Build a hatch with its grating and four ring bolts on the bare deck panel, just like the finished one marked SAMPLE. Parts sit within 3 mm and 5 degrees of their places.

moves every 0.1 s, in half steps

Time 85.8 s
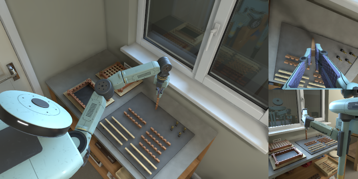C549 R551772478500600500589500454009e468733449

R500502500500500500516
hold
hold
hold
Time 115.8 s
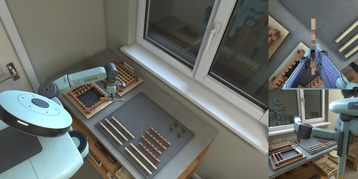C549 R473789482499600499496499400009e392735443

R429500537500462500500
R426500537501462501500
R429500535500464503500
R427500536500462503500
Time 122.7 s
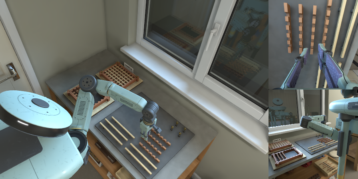C549 R530793413500600501430500428027e447729453

R555530450499516499500
R533530471
R514522488
R501512499
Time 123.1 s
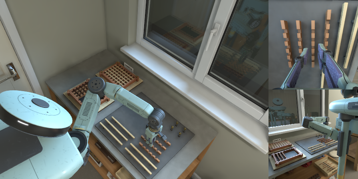C549 R536798407499600500427500432027e458732452

hold
hold
hold
R501508501
R501518501
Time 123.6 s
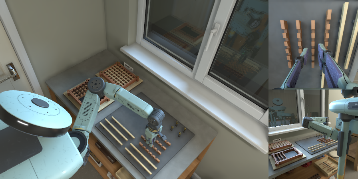C549 R536799407500600500427500431027e458732452

R501528501
R500530500
R500524500
R500514500
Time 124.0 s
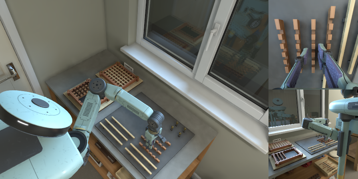C549 R537805407500600500427500432027e459735453

R499508501
hold
hold
R500500500500500500473
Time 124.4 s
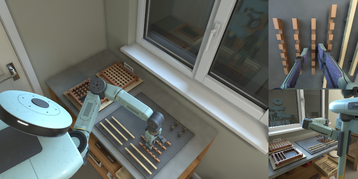C549 R536806408500600500427500431027e459735453

hold
hold
hold
hold
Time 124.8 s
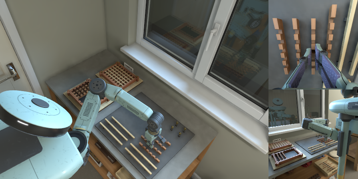C549 R536806408500600500427500431010e459735453

hold
hold
hold
R500496500
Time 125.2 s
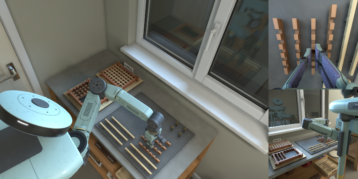C549 R536806408500600500427500431009e459735453

R500484500
R499468501
R490446510500498500500
R478430520500494500500
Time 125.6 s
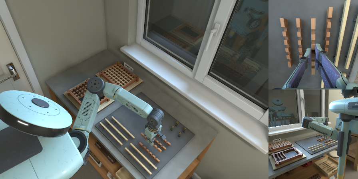C549 R535797409500600500428500431009e457732452

R454436539500486500500e435482505
R432454557500476500500e416516517
R423478567499468501500e404528517
R420492570500464503500e401512506
